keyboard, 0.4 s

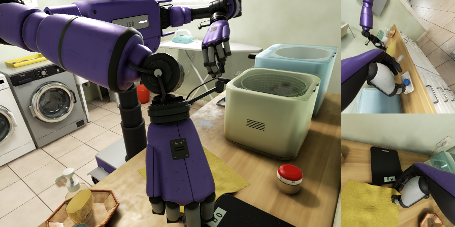R 13 478 400, -5 97 24, 19 25 -95, 33, tips 26 52 217, 41 109 219, 11 112 219, -17 70 115, -37 68 104. L 219 368 1126, 24 95 -20, 51 5 86, 56, tips 26 -41 218, 41 -122 220, 11 -123 219, -17 -70 116, -37 -68 105. Camera 515, -3 47 88, 100 7 0

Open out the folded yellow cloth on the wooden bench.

R> d1 r2 s3 z3 index 1 3 -1 L> x1
